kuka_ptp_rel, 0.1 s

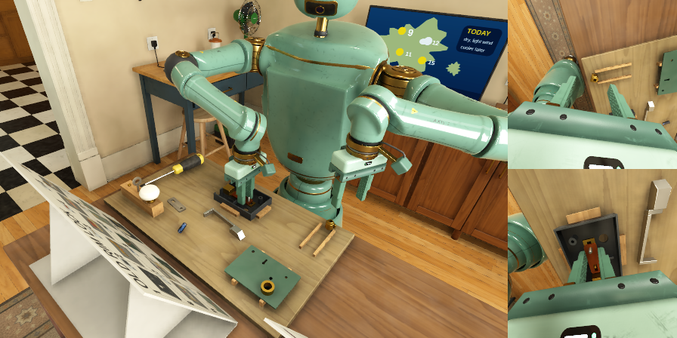R joints 105 7 -103 93 -115 92 -32, 444 28 35, 0 0 -100, 100 0 0, 21. L joints 101 67 -80 130 136 -120 -13, 382 275 127, 0 0 -100, 89 -45 0, 60. Torso joints 232. Base. Camera 938 426 551, -66 -50 -56, -62 78 4

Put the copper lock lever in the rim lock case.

R: PTP_REL {A1 0.05, A2 0.09, A3 0.00, A4 0.13, A5 -0.05, A6 -0.02, A7 0.07}
R: GRIP(31.3)
